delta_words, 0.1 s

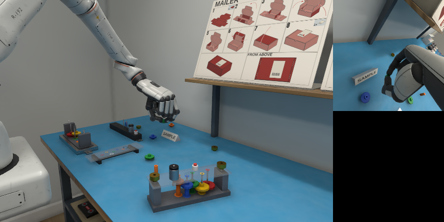R -13 279 962, 8 100 -2, 94 -8 -33, 0, tips 25 52 154, 26 79 157, 9 63 89, -14 59 81, -31 59 73. Base. Camera 361, 0 23 97, 100 1 0

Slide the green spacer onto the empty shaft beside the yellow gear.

R left 55 up 9 near 2 ccw 4 tipleft 1 open 1t501505498i501494497m500500499r500501499l501499500 B500500500
